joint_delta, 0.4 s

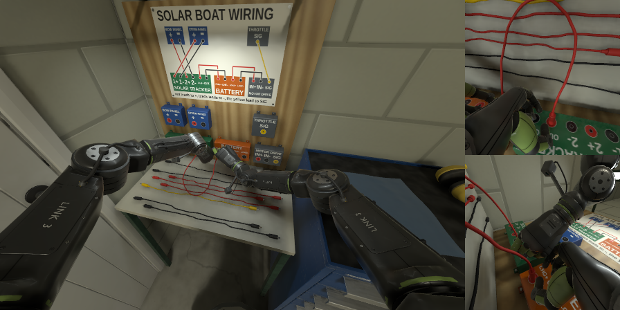R joints 75 9 -116 53 -70 -38 131, 717 37 106, 88 22 -42, 17 68 71, 10, tips 20 29 106, 18 64 108, 6 45 63, -10 43 56, -22 42 51. L joints 90 12 -117 51 76 -38 -93, 746 138 98, 91 28 -32, 16 47 87, 13, tips 17 -27 107, 17 -65 108, 6 -44 70, -10 -40 61, -22 -40 55. Torso joints 410. Base. Head -2 39. Camera 111 -3 590, 77 -3 -63, -3 -100 0

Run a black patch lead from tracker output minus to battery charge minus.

R532567515712707455247501t500500500i500501500m500500500r500500500l500500500 L570582449701389493716498t500498500i500500500m500501504r500500505l500501504 B500500500 E500500
